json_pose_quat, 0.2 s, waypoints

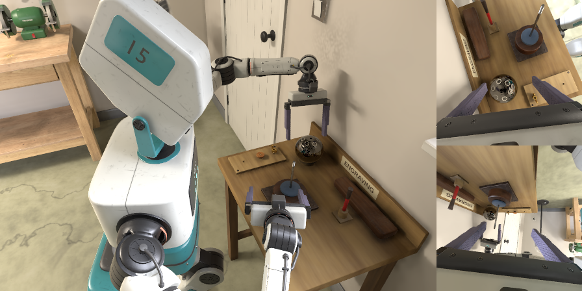R 366 45 191, 11 89 -44, -99 12 0, 128. L 527 372 148, 3 -31 -95, -99 -13 1, 128. Base. Camera 238 -567 872, -4 78 -63, 100 1 -5
{"right": {"position": [0.366, 0.045, 0.191], "rotation": [0.398, -0.563, 0.634, 0.350], "gripper": 0.128}, "left": {"position": [0.527, 0.372, 0.148], "rotation": [0.106, 0.743, -0.651, 0.113], "gripper": 0.128}, "base": [0.000, 0.000, 0.000]}

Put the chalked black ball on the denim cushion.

{"right": {"rotation": [0.398, -0.563, 0.633, 0.351]}, "left": {"position": [0.552, 0.387, 0.142], "rotation": [0.101, 0.726, -0.672, 0.108]}}
